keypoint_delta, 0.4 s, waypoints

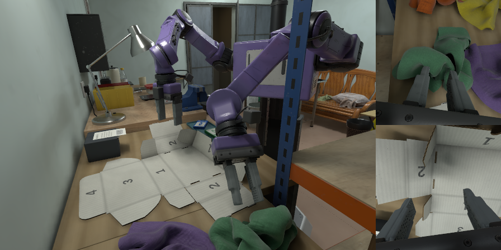R -76 205 654, -1 100 0, 68 0 -73, 80. L 99 266 315, 9 71 -70, -99 0 -12, 30. Base. Camera 340, -2 33 94, 100 6 0

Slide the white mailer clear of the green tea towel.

L519444571467524539464544546 B500500500
